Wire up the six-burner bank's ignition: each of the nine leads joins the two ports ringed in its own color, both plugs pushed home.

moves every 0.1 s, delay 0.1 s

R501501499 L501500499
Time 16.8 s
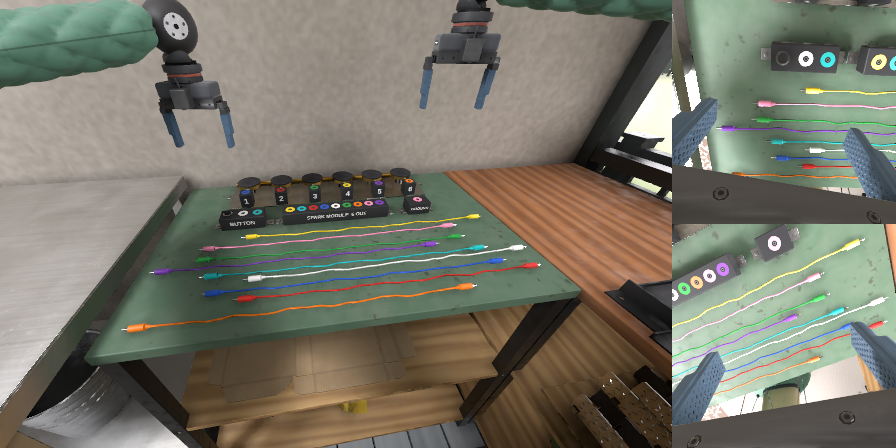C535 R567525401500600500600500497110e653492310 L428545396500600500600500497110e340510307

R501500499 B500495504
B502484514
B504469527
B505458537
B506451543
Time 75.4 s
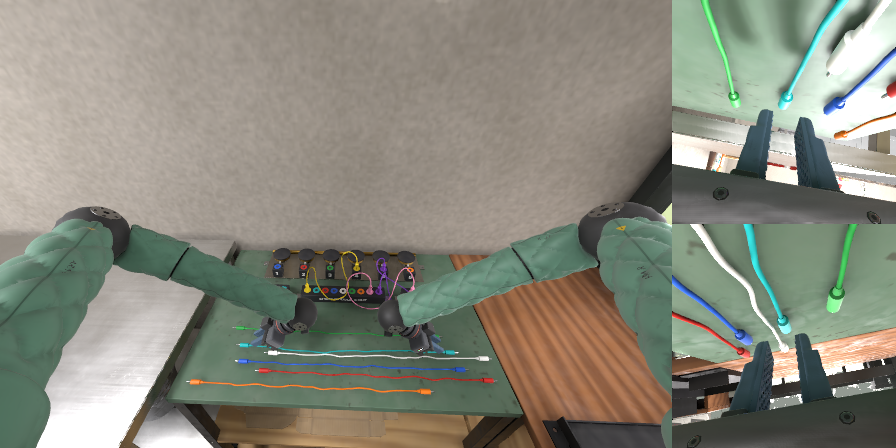C535 R585688355574567498503500600021e636568340 L439688361426567504496501400021e381575348

hold
hold
R504501499 L495501499
R510503499e501496500 L489503499
R517507499e506500496 L482507499500499500500
R520511499500501500500e514511489 L478510499
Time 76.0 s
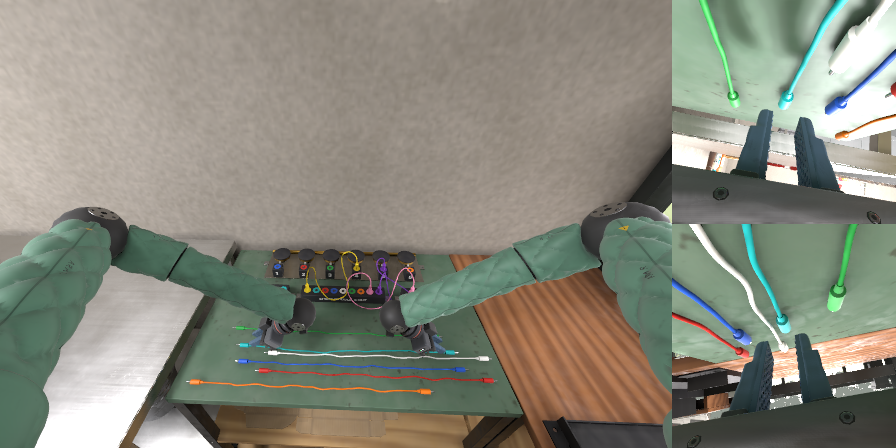C535 R587689355574567498503500600021e637567340 L437689361426567504495501400021e379575347

R518513498e517520485 L481513499
R512513498e509516491 L489513500
R506510499e501508498 L494509500
R503506500 L496506499
R501503502 L498505499
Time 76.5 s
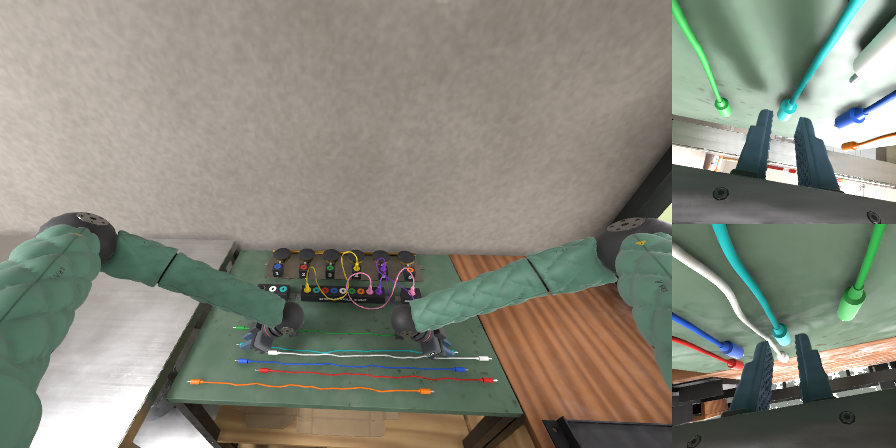C535 R594695356574567497504500600021e644573334 L429694361426567503496500400021e375577345

R500501504 L499505499
R499502502 L500503499
R499505500 L500502499
R500504499
hold
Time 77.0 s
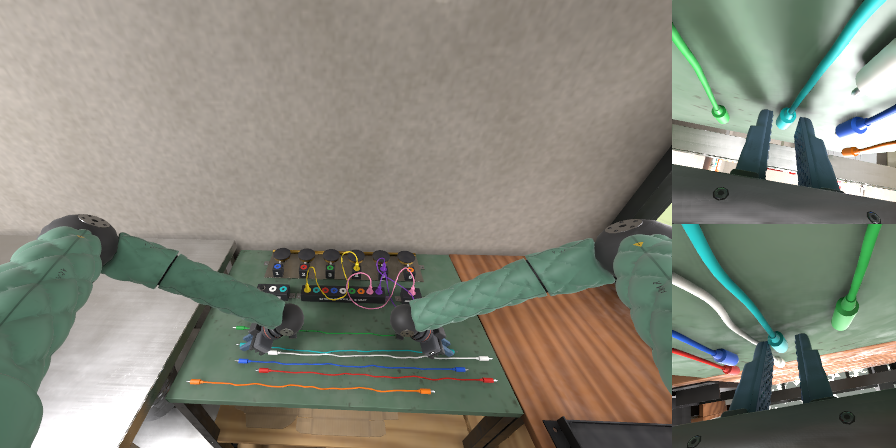C535 R595696357574567497504500600021e643574335 L429696361426567503496500400021e375578344

hold
hold
R500501499500500500479 L500501499500500500479
hold
hold
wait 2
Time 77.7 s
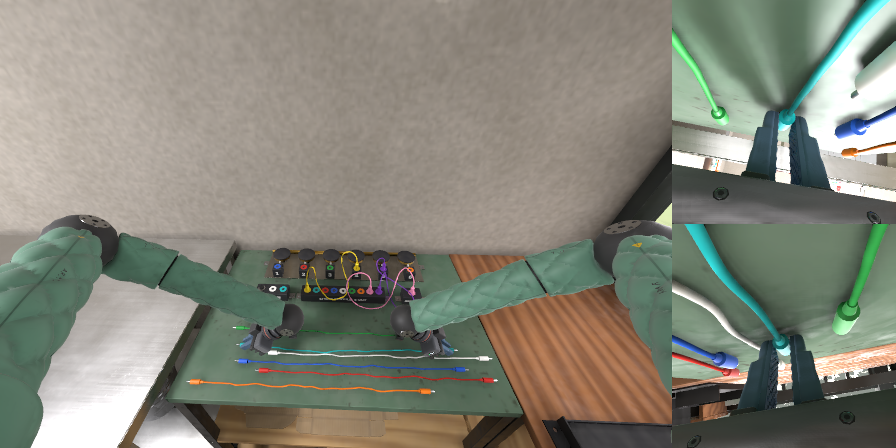C535 R595697357574567497504500600011e643574334 L429696361426567503496500400011e375578344

hold
R499497498 L500497498
R499491497 L501491497
R494482494 L503482494
R487473489501500500500 L507473488500499500500
R474470484502502502500e495489505 L511470483501498497500
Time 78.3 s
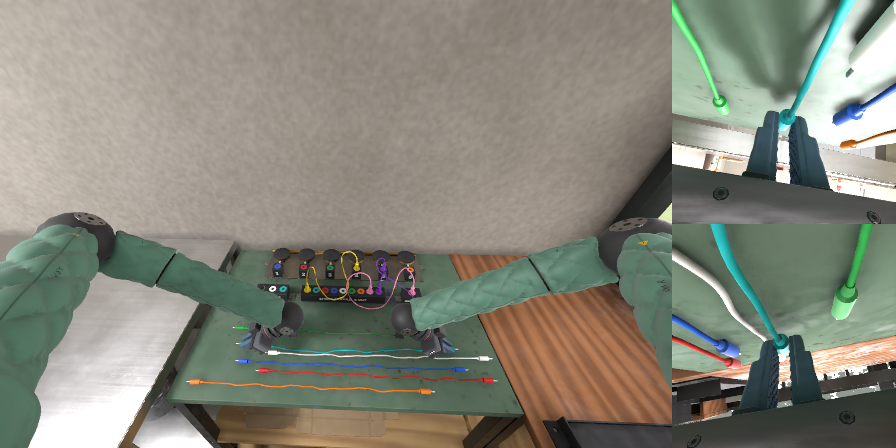C535 R593692356574567497504500600011e644572334 L429692360426567503496500400011e374576344

R458471482505505505500e491492508 L515472481503497494500
R445477484509509510500e489500508 L514478482505494488500
R440484489513513515500e491507505 L512485487507491482500
R438488495516516518500e494510503 L511488492509490479500
R438490499518517520500e494513502 L510490496510489477500
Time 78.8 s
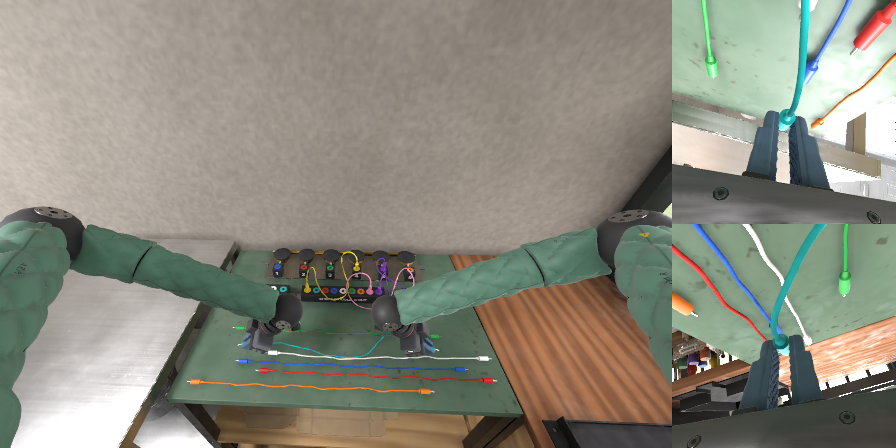C535 R570679348563578498517488598011e642570336 L437679352438579502506508400011e364570338

R441492501518517520500e494514502 L509492499511489476500
R440492504518517521500e491515503 L509492502511489476500
R440493507519517521500e488518504 L510492505511489476500
R440493510519517521500e485520505 L510492508511489476500
R442494514518517521500e483522505 L509493512511489476500
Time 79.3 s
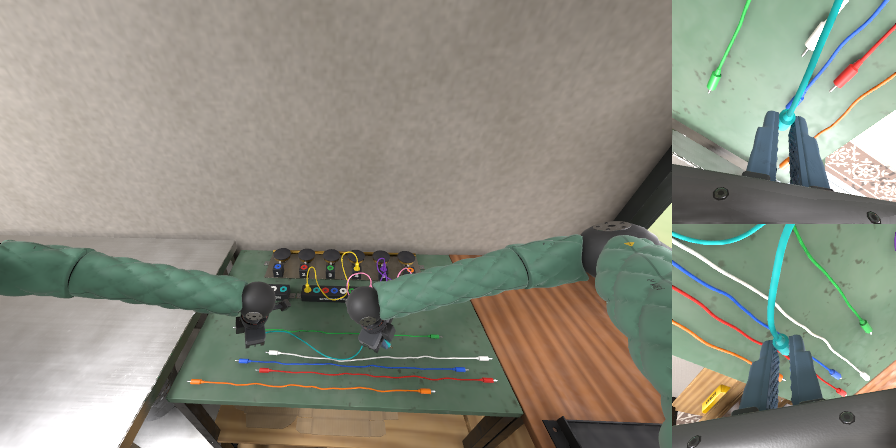C535 R537673350532594513555471578011e637579338 L442673352477597511533519407011e343569320

R442493520519517521500e480525505 L510493516511489476500
R445494525519517521500e479525505 L510493522511489476500
R449494531519517521500e478525504 L510493529511489476500
R454494538519517521500e479524503 L510493537511489476500
R459493546520517521500e479526501 L510493544511489475500
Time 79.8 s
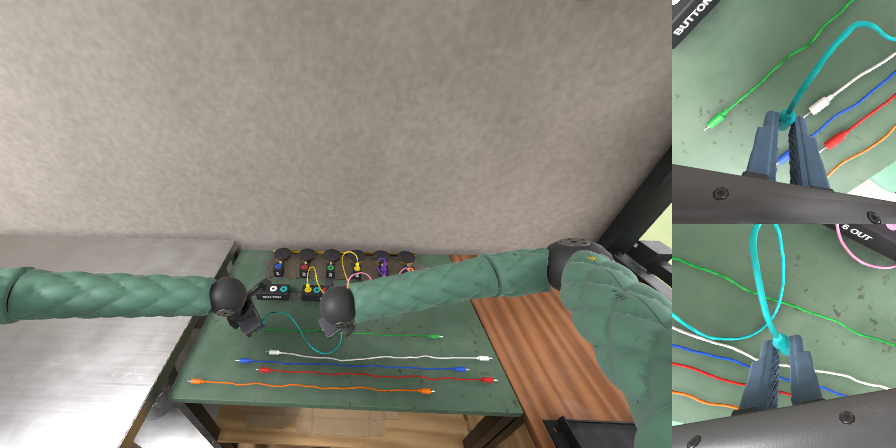C535 R507669362504592539586477546011e627591341 L448669363516594530559515421011e331572302

R467494552518516519500e481524500 L510494551510490477500
R472494558516514517500e480519502 L509495558509491481500
R480495561512509512500e480510505 L508495560507493487500
R486496563507505507500e480501508 L507496562505496492500e519503529
R492503555504502503500e482498508 L506504555503498496500
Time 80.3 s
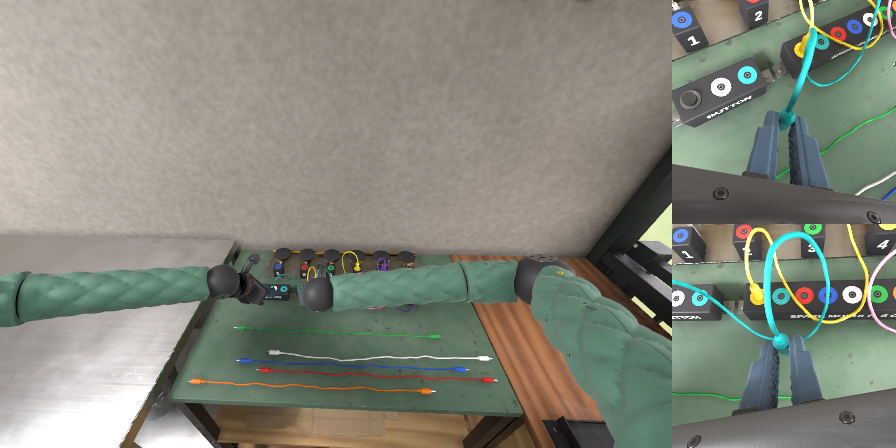C535 R489665391491576565599497516011e617602342 L452665392542576549575501434011e332577301

R497516543502501501500e484503505 L505517542
R501526524e488510501 L502526523
R502528510e491513498 L501529508
R502525501e492512498 L501526500
R501519498e493509498 L501519498
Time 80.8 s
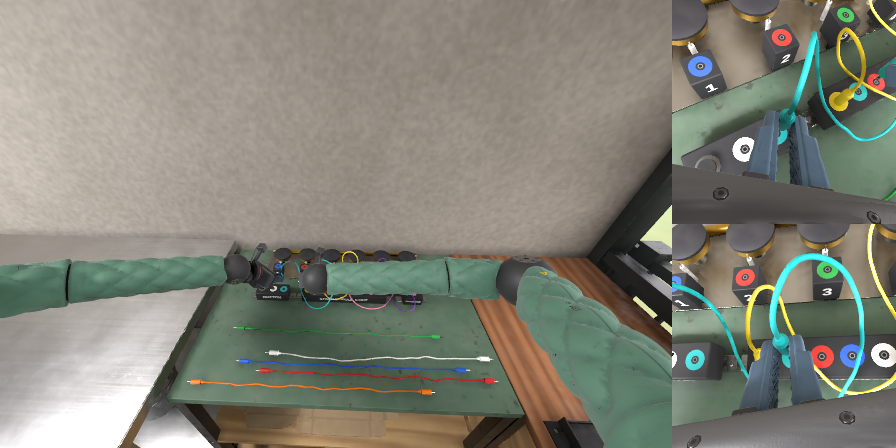C535 R486674410491574567599500514011e611605342 L454674411544574552576500436011e339581310

R501513499e494506499 L501512498
R501507500e495503501 L501506499
R502504499e496502501 L502504499
Re497500501
R501500499
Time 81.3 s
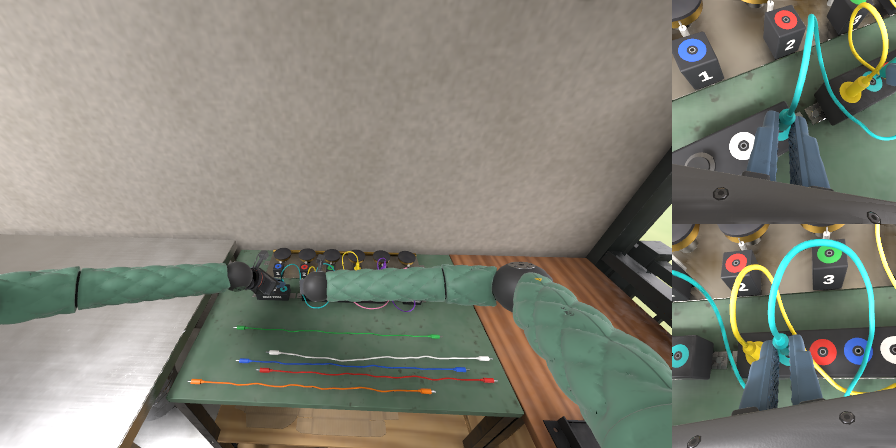C535 R486680410491574567599500514011e610608342 L454680411543574552577500436011e341585311

hold
hold
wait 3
L502501498
hold
L502500498
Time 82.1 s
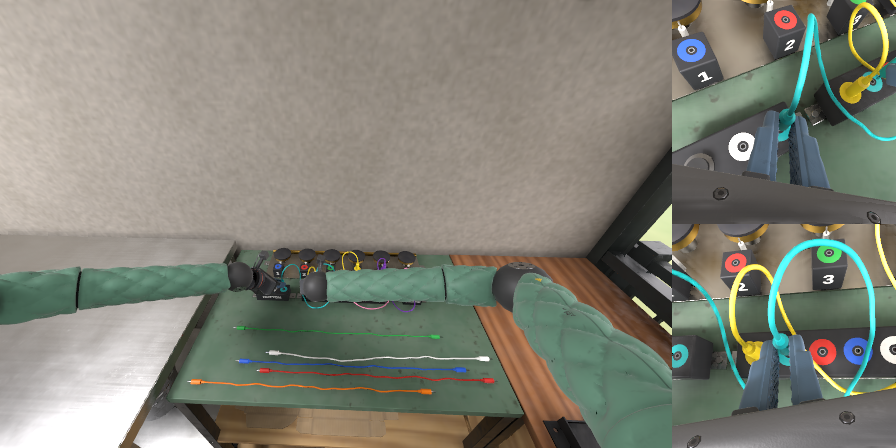C535 R486680410491574567599500514011e610608342 L454681411543574552577500436011e341585311

hold
hold
R501502499 L500501499
R501504499 L500502499
R501505499 L501504499
R501506499 L501505498
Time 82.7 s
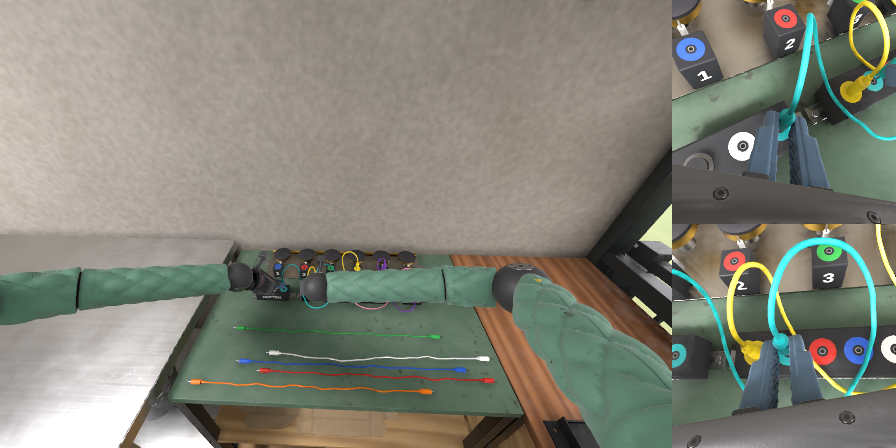C535 R486681410491574567599500514011e610609342 L454681411543574552577500436011e341585311

R501507499 L501506498
R501506499 L501506499
R501504499 L501505499
hold
hold
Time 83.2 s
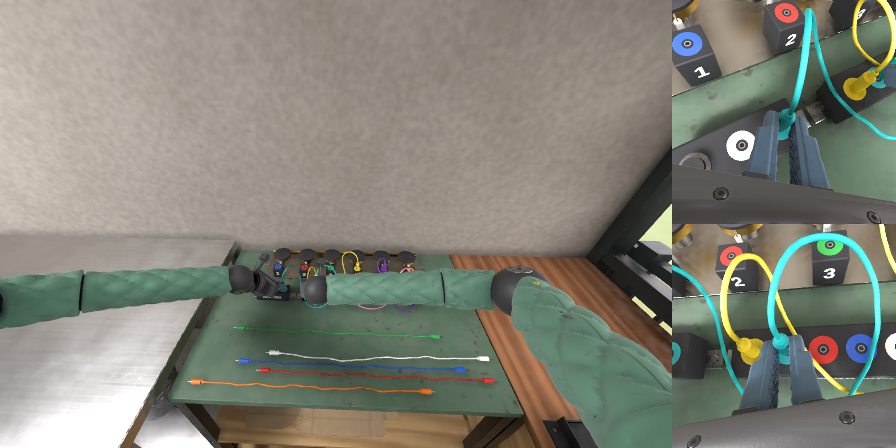C535 R486683410491573568599500514011e609610341 L454683412544573552577500436011e342587312

R501507499 L501507499
R501511499 L501511498
R501513499e494503501 L501513498
R501515499e494503501 L501515498
R501513499 L501513499
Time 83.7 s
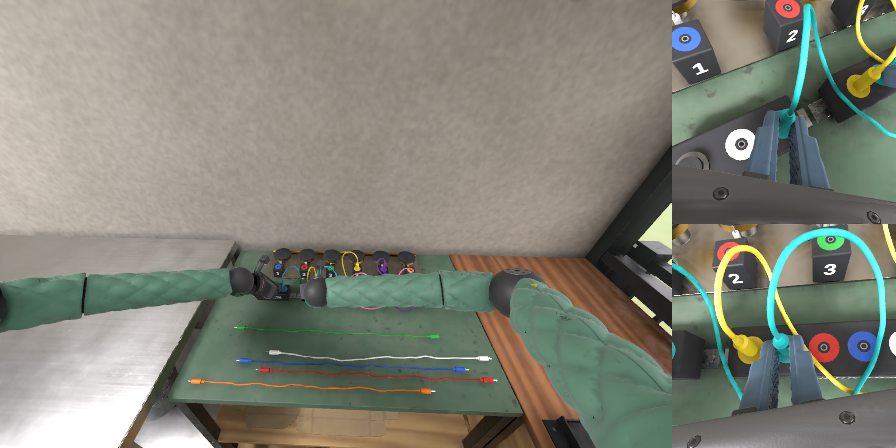C535 R486686411491572568599500514011e608612342 L453686412544573553577501436011e342589312

R501510499 L501510498
R501504499 L501504498
R501499499 L501498498
R501497499 L501497498
hold
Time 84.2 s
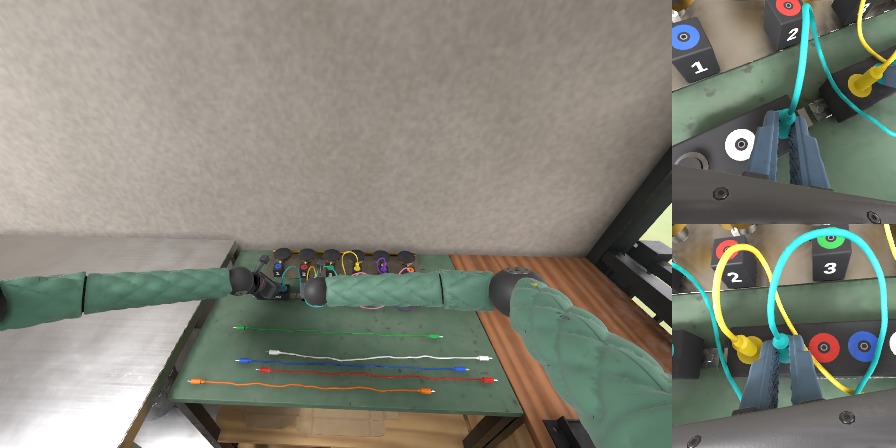C535 R486685410491574567599500514011e608611341 L454685411544574552576500436011e342588312

R501499498 L501499498
R501501498 L501500498
L501501498
hold
hold
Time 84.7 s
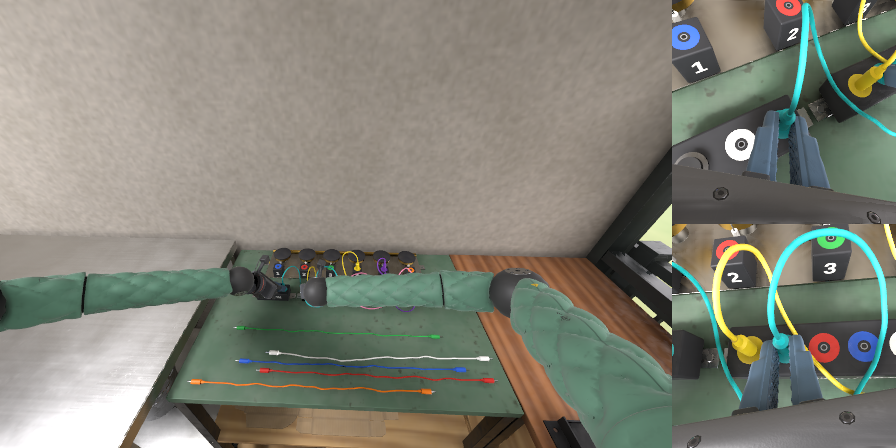C535 R486685410491573568599500514011e609612341 L454686411544573552577500436011e342588311

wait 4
R501501498500500500510 L501501498500500500510
hold
hold
L501501498
R502497497 L499498497
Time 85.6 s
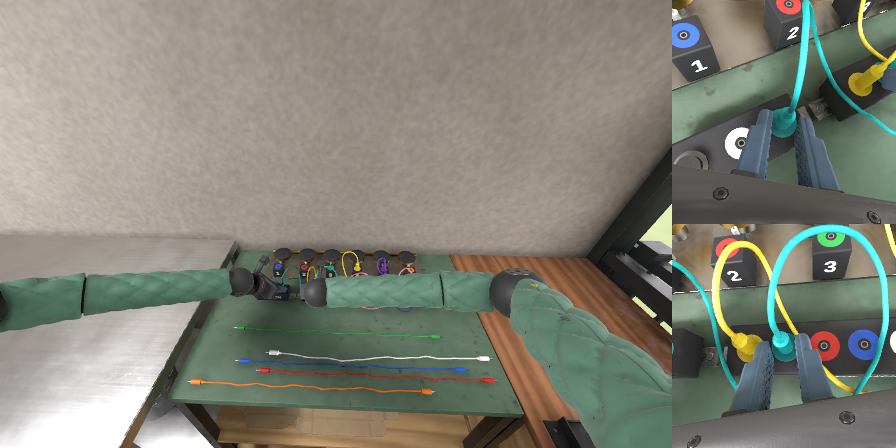C535 R486686410491573568599500514021e609612341 L454686411544573552577500436021e342589311

R502493493e500494503 L497492493
R504483485e505490503 L493482487
R507471476e512487501 L488471481
R514463469499499500500e520484499 L487464474499501501500
R524461465498499499500e528480497 L489461470499501502500
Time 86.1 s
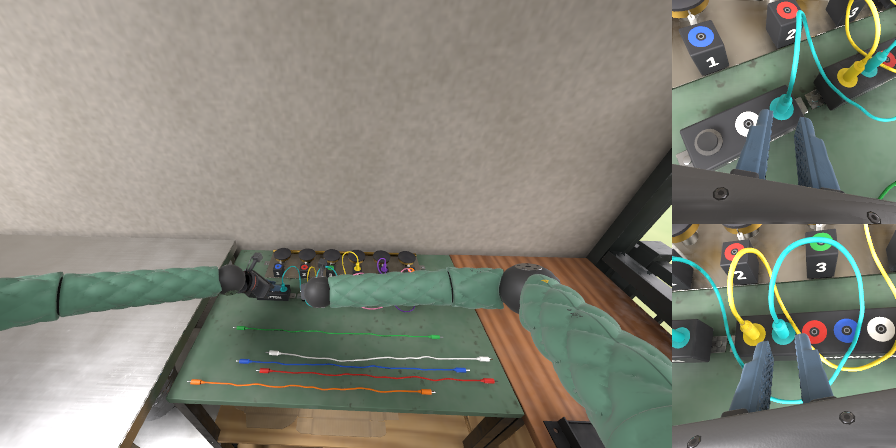C535 R488678403491573567599500514021e613608340 L450678406543573552577500436021e337584305

R535465463495496495500e535474495 L494466468497503506500
R544474464491491490500e538464495 L499474467494506512500
R550483467487488486500e536459495 L502483469492509518500
R552491469483485482500e531457496 L504491471490511522500
R552496470480483479500 L505495472489512524500
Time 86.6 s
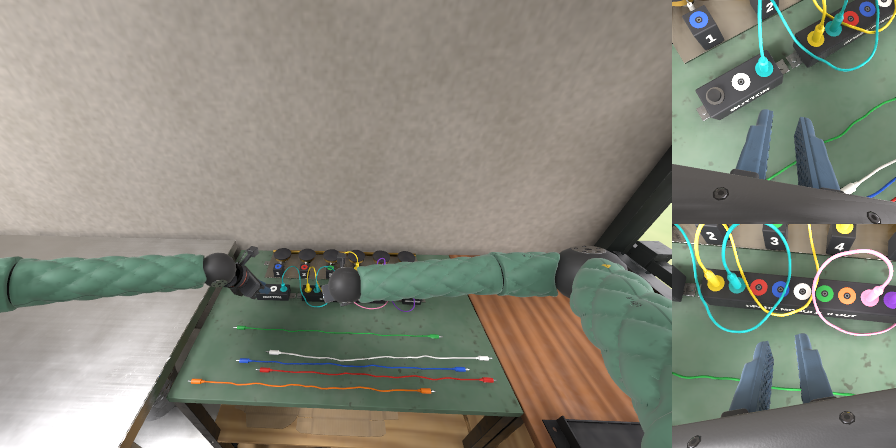C535 R510661384495584554595487529021e633592338 L446661389532586541569509428021e330570302

R551497471480483479500 L506498473489512525500
R549499472481484480500e515468497 L506500474489511525500
R551501472480483479500e513469497 L507501473489512526500e533485545
R552502473480483479500e510474497 L508501473489512525500e538486546
R552503474481483480500e509479497 L509503474489512525500e544489545
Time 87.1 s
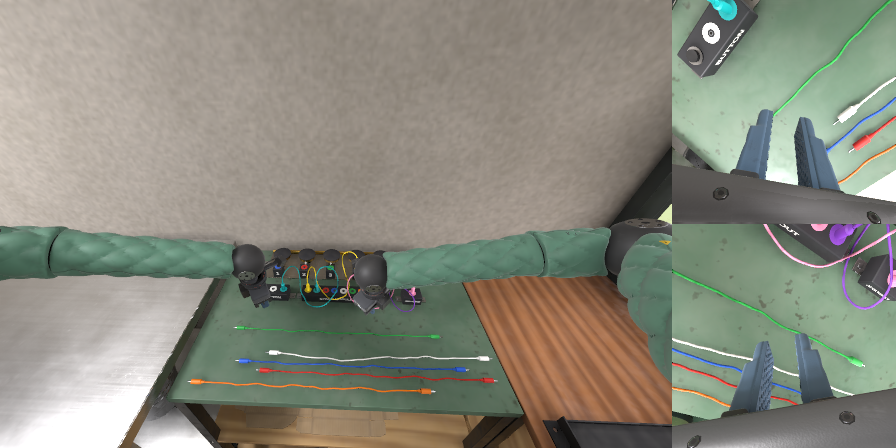C535 R536660369518596523571471565021e645573334 L449660374495598519544519412021e341561318

R552504474481483479500e505482499 L509504474489512526500e548492546
R550506475481484479500e502485501 L509505475490511525500e551495544
R550506475480483479500e500487501 L509506475490511525500e554497544
R550507476481483480500e499489502 L509507476489512525500e557502539
R552509475481483479500 L510508474489512525500e560505538
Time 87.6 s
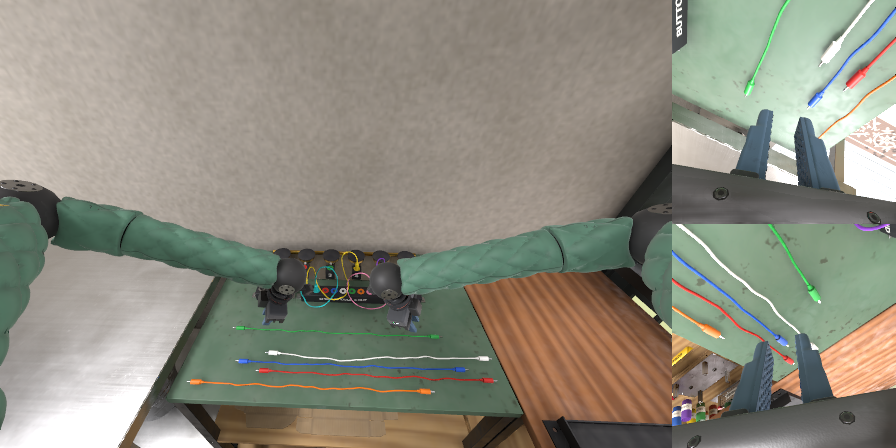C535 R561662356546589503539477589021e649564332 L452662362458590507518516403021e364557339

R554511474482484479500 L511510473490511524500e561510534
R555513473485487483500 L511513473492509520500e554512527
R556517472489490488500 L510517472494506514500
R551522474494495493500 L509521474497503508500
R544529476497498496500 L507530476
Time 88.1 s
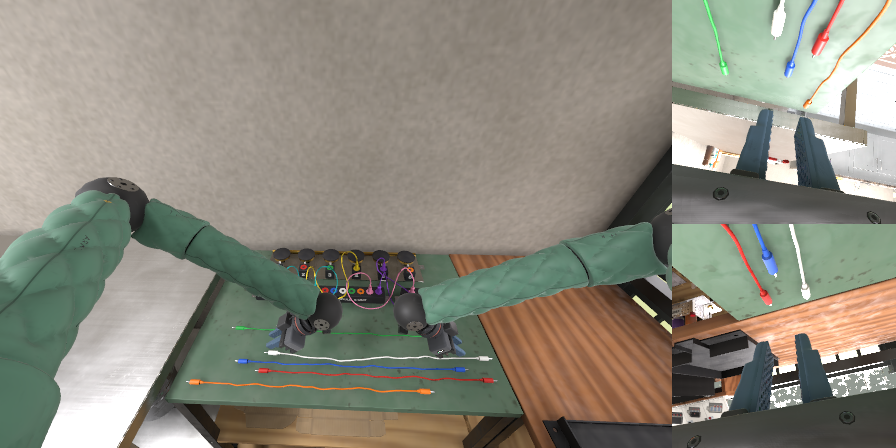C535 R589668342572569496509497600021e654561328 L457668348428569504496502400021e392563355

R531532483e511511488 L504534483
R516532492e502512497 L501534491
R505527497e497512502 L499528498
R501522498e493511505 L499522499
R499514500e495507504 L500514499
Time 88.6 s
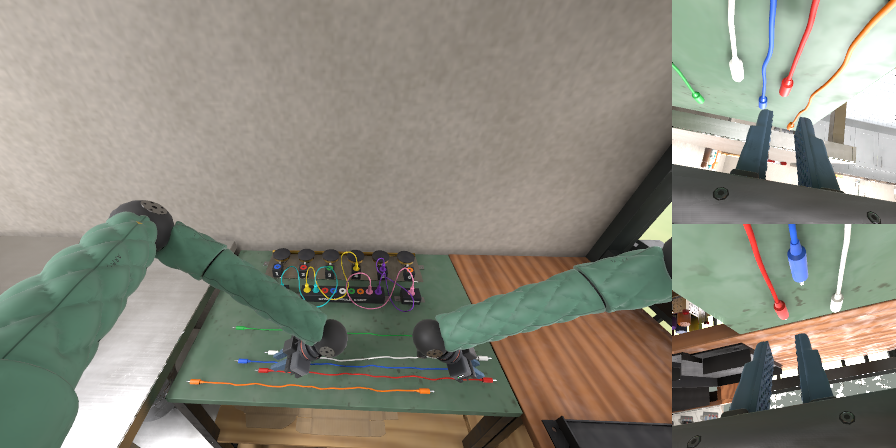C535 R604684336574567495507500600021e659568322 L459684341425566504495501400021e399576357

R498508499e498504502 L500508498
R499504499e499500502
R499501499 L499501499
hold
hold
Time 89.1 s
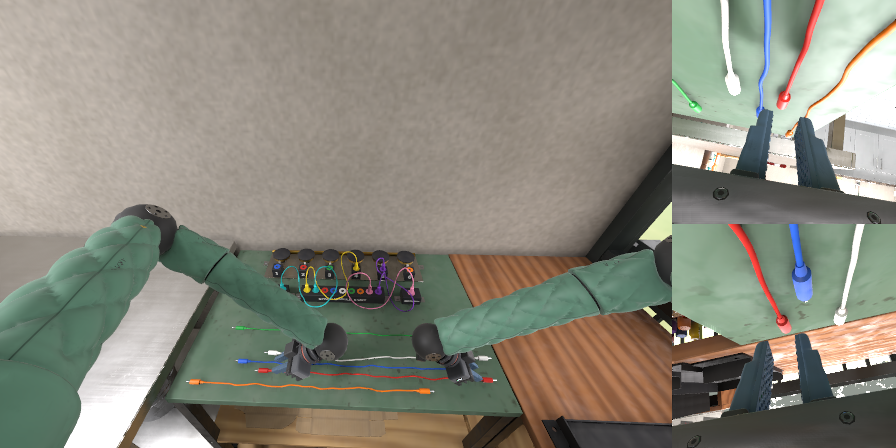C535 R604688336574567495507500600021e658571323 L459688341426567504495501400021e400579356

L499501499
hold
L499501499
R498500499 L498500499
L497500499
hold
L499501499
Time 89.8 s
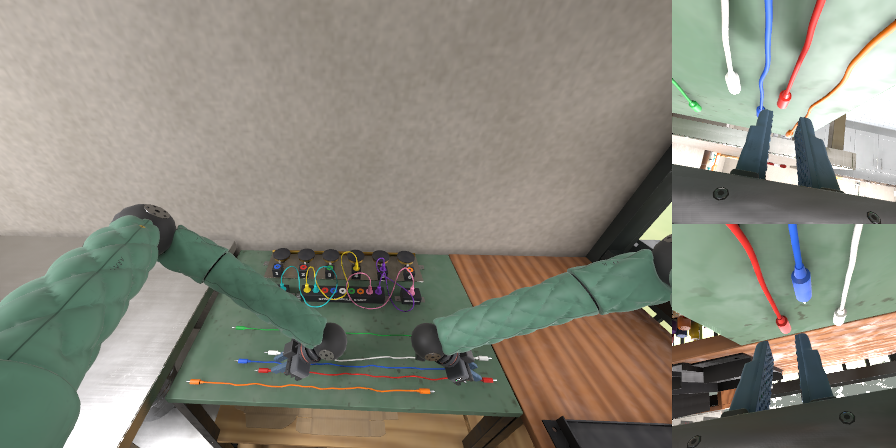C535 R604688336574567495507500600021e657571323 L459688341426567504495501400021e399579356

hold
R500500499 L499501499
R502500499 L497501500
R506501498 L493502500
R512504498500499500500 L487505500
R517507497500498500500e513504486 L482508500
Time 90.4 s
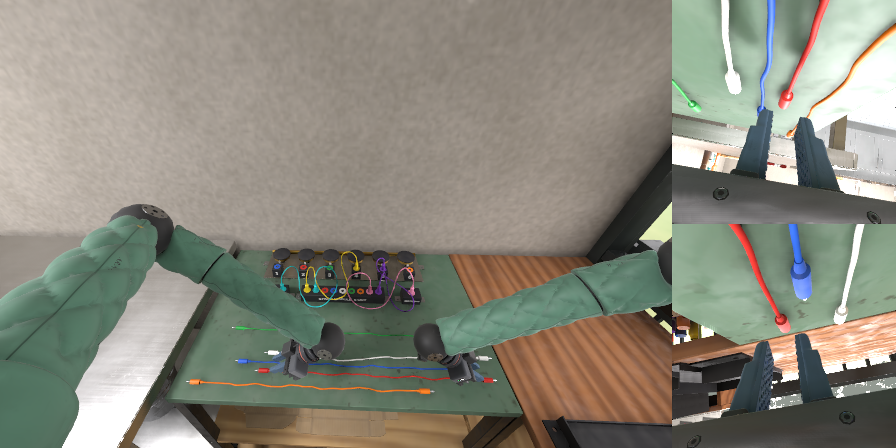C535 R606689335574567495507500600021e658570322 L457689341426567504495501400021e398578356

R518512497500498500500e516512481 L481512500
R515515498500498500500e509513487 L484515500
R510514499e502507496 L489514499
R505511499 L493511500
R501507499 L496508500
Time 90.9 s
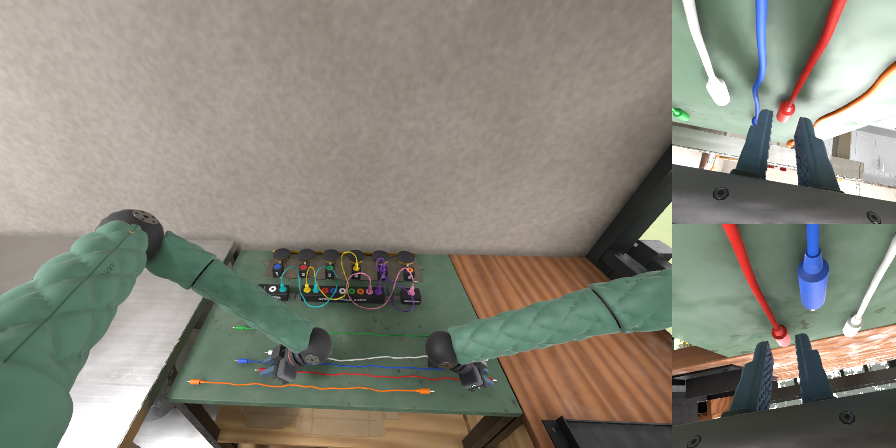C535 R614695335574567497504500600021e664575315 L449695342426567504495501400021e393580354

R500503499 L498505499
R499501499
hold
hold
hold
R499500499500500500479 L499501499499499500479
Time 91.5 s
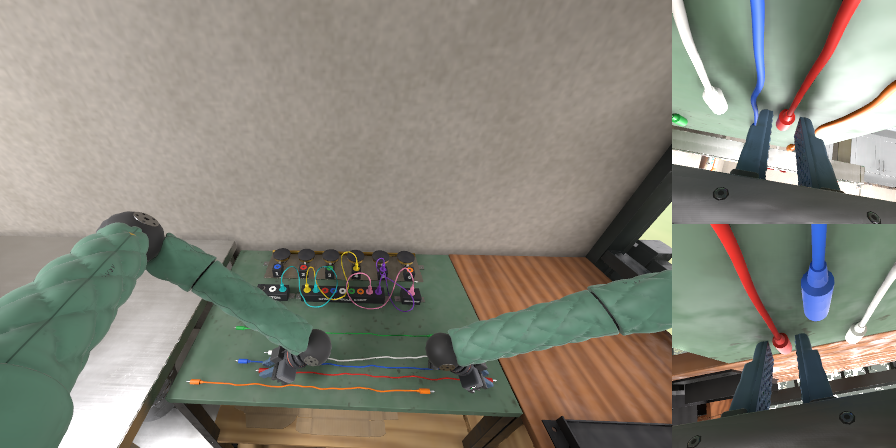C535 R615697335574567497504500600021e664576315 L449697342426567504495501400021e393581353

hold
L499501500500500500500
hold
R499499499 L499500499
R498494500 L499495499
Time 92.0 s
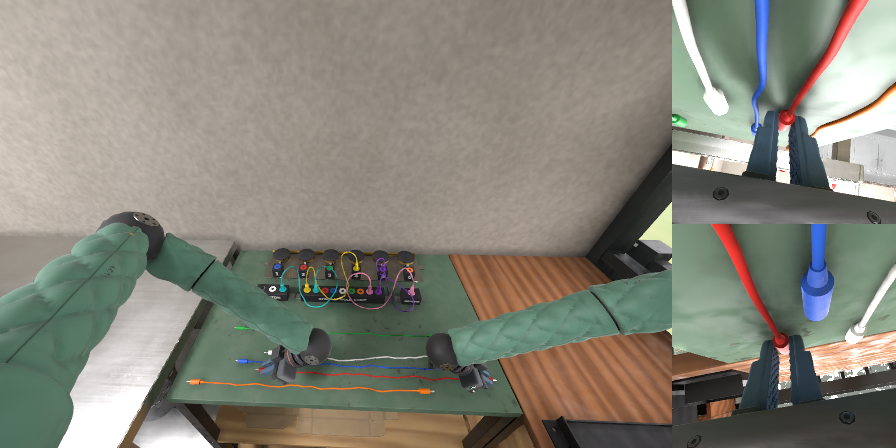C535 R614697335574567497504500600011e664576315 L449697342426567503496500400011e393582353

R494488500 L500488499
R483480501 L502480501e499484503
R470475503501500500500 L502476503e497481503
R454475506502502501500 L501476504500500498500e494480501
R443479507503504503500 L500480504500499495500
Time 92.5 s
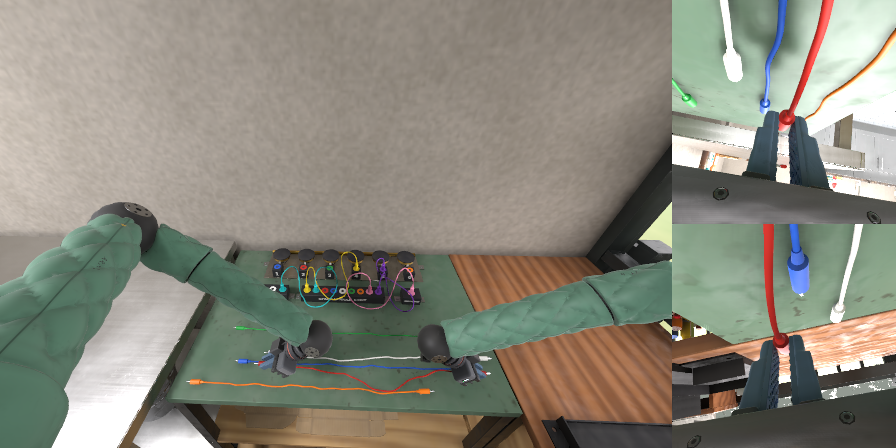C535 R605687337574568498504499600011e662573318 L450687343426567503495500400011e391576354

R438483507506506507500e473504525 L500484506501499491500
R436486506509508510500e475505522 L499486505501499488500
R437488505511511513500e479509516 L497488503501498484500
R434489504514513516500e483512512 L496489502501498480500
R434489504515514517500e482513511 L494489503502498479500
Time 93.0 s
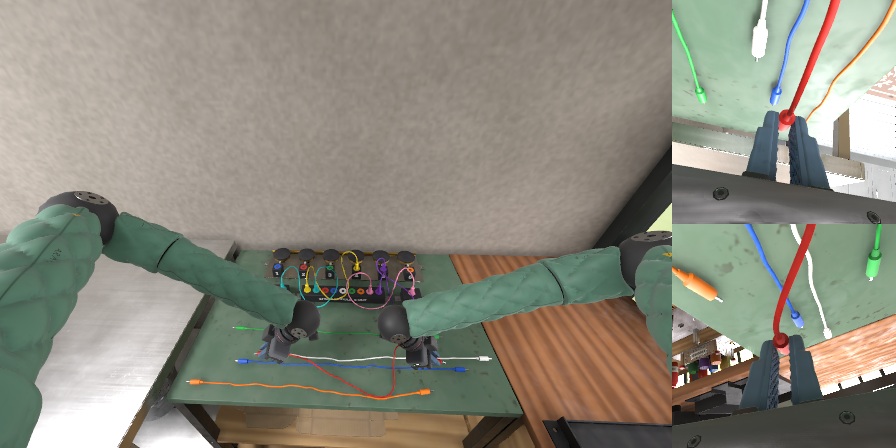C535 R571678340561580499521486597011e650576329 L450678345443582503498502400011e378567348

R434490505515514517500e480514512 L493489504502498479500
R433490509516515517500e478515513 L493489506501497478500
R435491511516515517500e476515513 L493488509501497478500
R438491516516514517500e476514512 L493487513502498479500
R439491521516514518500e475515511 L494487519502498479500
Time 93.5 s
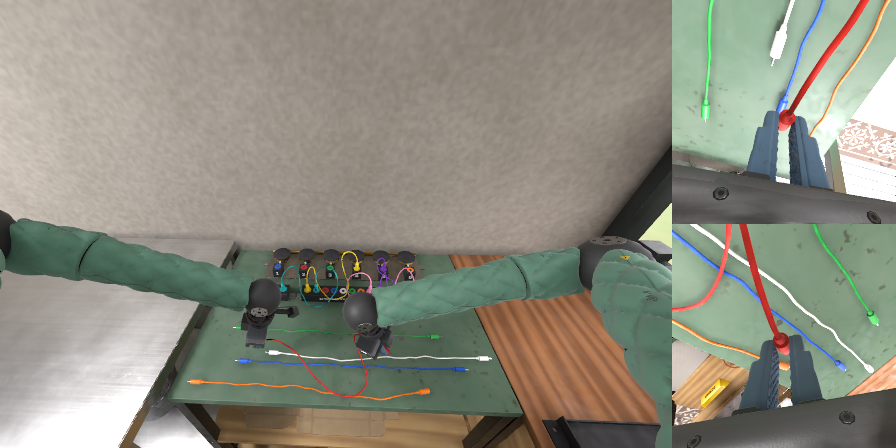C535 R536672345534593511553471580011e639585336 L447672350480598503504504400011e351561328

R442490530516514518500e476515510 L495486527501498479500
R447491539516514518500e478514509 L497484536501498478500
R456493549516515518500e482512506 L500483546502497478500
R463493555517515518500e485511504 L501483554502497478500
R471494558517514518500e489512501 L503484559502498479500
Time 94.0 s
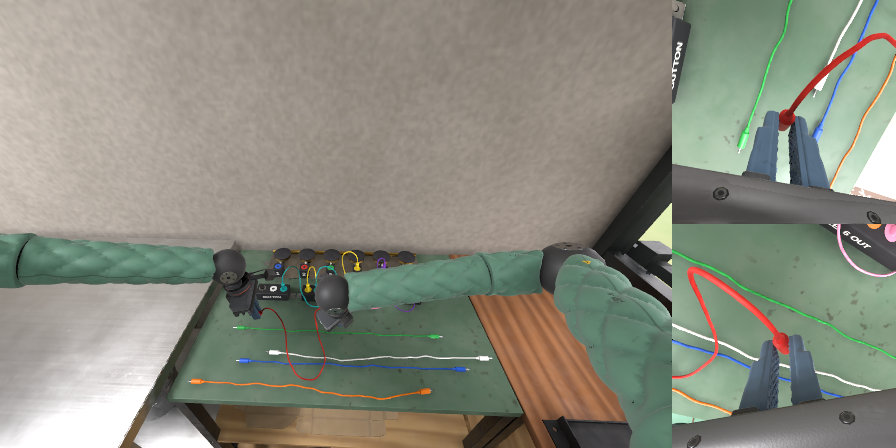C535 R507667366509594533581474553011e627593341 L445663370520598506511504401011e335559310

R478496557516514517500e492515499 L505486561502498479500
R484496554516514517500e494516497 L508488562502498479500
R488497549516513516500e494518496 L509490562501498480500
R492498542514511514500e494516496 L512492562501498483500
R495499536512510512500e493515497 L515495562501498485500
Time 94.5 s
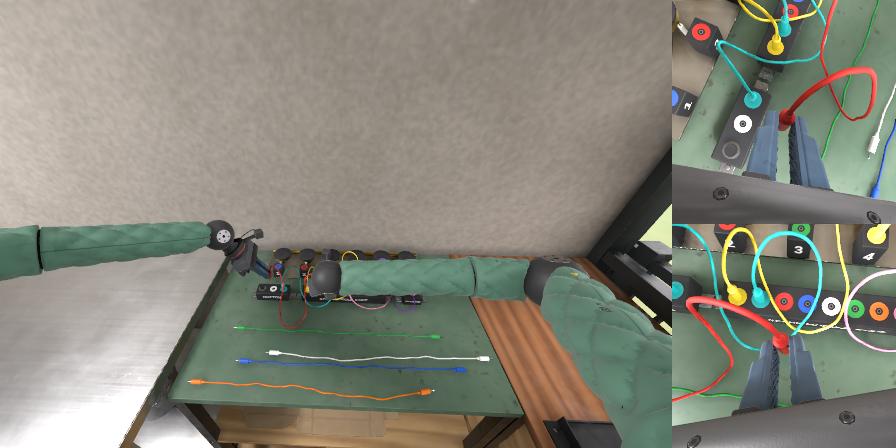C535 R496664394494582557597491524011e622601340 L448656404555583509515501401011e336563311

R498500531509507509500e493510499 L519497560501498489500
R500502525506504505500 L523501556501499494500
R502503519504502502500 L534505548501500497500
R503509512 L543512537e549519541
R502517506 L540527519e543520532
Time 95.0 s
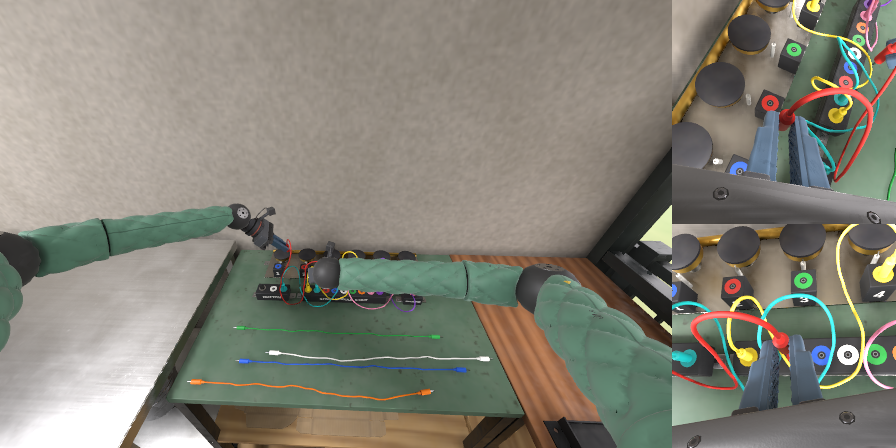C535 R494665408491574567599500514011e620606338 L460656435567574512517500401011e352575326

R501524501 L530539504e534525521
R500525498 L517541497e525527512
R500522499 L507532496e519523508
R500518498 L502523497
R501513498 L502516498
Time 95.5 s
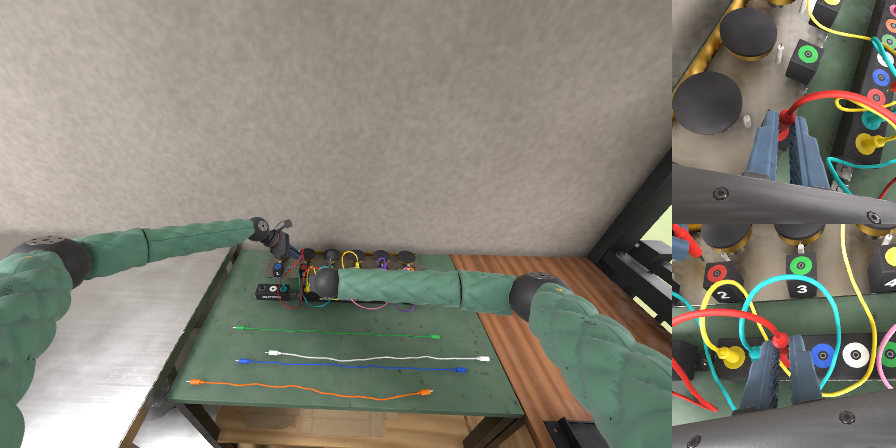C535 R494677409491574567599499514011e617611337 L470674438566574512517500401011e364585334

R502508499 L503509499
R502505499 L502506498
hold
hold
R500501499
